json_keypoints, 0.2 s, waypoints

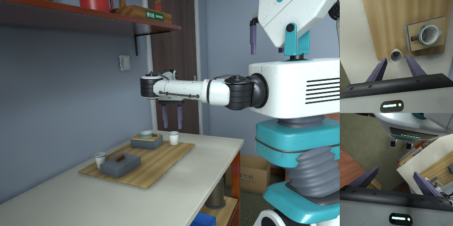R 300 -52 1255, 0 0 -100, 0 100 0, 128. L 512 345 908, 0 0 -100, 64 76 0, 69. Base. Camera -635 627 1246, 95 -22 -22, -24 -97 -7
{"right": {"points": [299.9, -52.1, 1374.6, 300.2, -125.8, 1254.4, 300.1, 22.2, 1254.7]}, "left": {"points": [511.4, 345.1, 1027.8, 540.4, 379.2, 907.9, 482.9, 311.0, 907.8]}, "base": [0.0, 0.0, 0.000]}

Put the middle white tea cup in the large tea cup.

{"right": {"points": [300.1, -51.9, 1374.5, 300.4, -125.7, 1254.4, 300.2, 22.3, 1254.7]}, "left": {"points": [511.6, 345.2, 1008.8, 540.4, 379.2, 888.8, 482.9, 311.0, 888.8]}, "base": [-0.1, 0.0, 0.000]}
